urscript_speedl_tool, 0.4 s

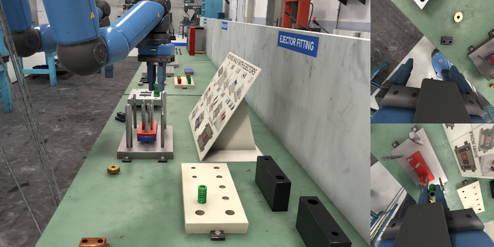R -79 204 975, 0 100 0, 96 0 -28, 18. L -303 216 1269, 0 100 0, 60 0 -80, 94. Base. Camera 398, 1 31 95, 100 -2 0

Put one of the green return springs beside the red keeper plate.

speedl(in_tool([0.153, -0.112, 0.059, 0.00, 0.01, -0.66]), a=5) # right
rq_move(254) # right
speedl(in_tool([0.000, 0.000, 0.000, 0.00, 0.00, 0.00]), a=5) # left
rq_move(0) # left
set_base([0.000, 0.000, 0.000])
